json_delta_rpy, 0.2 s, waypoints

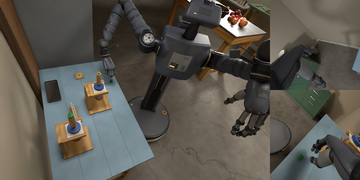R 112 -429 100, 0 0 -100, 73 68 1, 15, tips 15 32 124, 24 62 125, 6 63 125, -10 40 66, -21 39 60. L 593 85 541, 0 0 -100, -100 0 0, 96, tips 15 12 123, 21 -106 124, 4 -106 125, -13 -107 122, -28 -104 102. Base. Camera 904 -267 915, -65 4 -76, -16 97 19

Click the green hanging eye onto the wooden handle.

{"right": {"position": {"x": -15.4, "y": 7.6, "z": -36.0}, "rotation": {"roll": 0.0, "pitch": 0.0, "yaw": -2.0}, "thumb": {"thumb_x": 0.0, "thumb_y": -0.2, "thumb_z": 0.0}, "index": {"index_x": 0.1, "index_y": 0.2, "index_z": 0.1}, "middle": {"middle_x": 0.0, "middle_y": 0.1, "middle_z": 0.0}, "ring": {"ring_x": 0.0, "ring_y": 0.7, "ring_z": -0.1}, "little": {"little_x": 0.6, "little_y": 0.0, "little_z": -0.4}}, "left": {"position": {"x": 0.5, "y": 0.2, "z": -0.9}}, "base": {"forward": -0.2, "left": 0.0, "turn_left": 0.1}}
